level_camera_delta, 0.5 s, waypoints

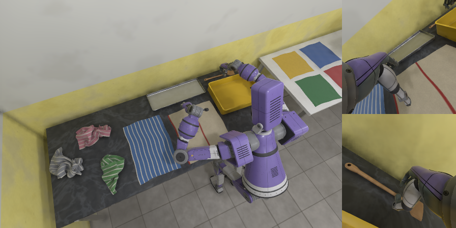R 458 1275 1131, 0 100 0, -35 0 94, 13, tips 17 26 106, 18 65 107, 6 43 74, -10 40 65. L 126 1169 666, 0 100 0, 37 0 -93, 96, tips 15 12 123, 21 -106 124, 4 -106 125, -12 -107 122. Base. Camera 1308, 0 87 49, 100 0 0

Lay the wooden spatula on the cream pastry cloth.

R506504502500500500501t500500501i499502501m500500500r501500501 L499500499 B500500500
